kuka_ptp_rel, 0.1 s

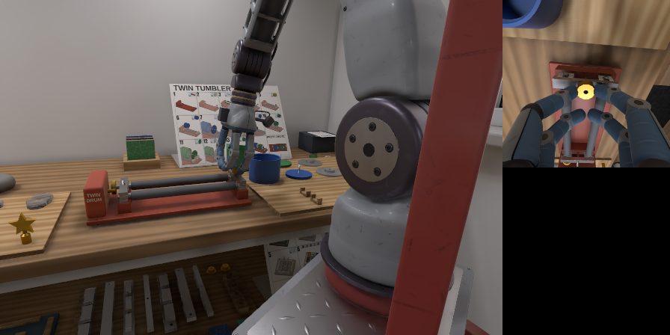R joints 21 15 129 19 37 167, 682 -99 84, 7 18 -98, -92 40 1, 19, tips 18 -18 147, 18 17 147, -18 9 144, -18 -9 144. Torso joints 382. Base. Camera 205 420 290, 60 -75 -28, -78 -63 3

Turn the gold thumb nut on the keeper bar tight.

GRIP(4.4)
SET_thumb({thumb_x 0.0, thumb_y -1.1, thumb_z 0.0})
SET_index({index_x 0.0, index_y 1.2, index_z 0.1})
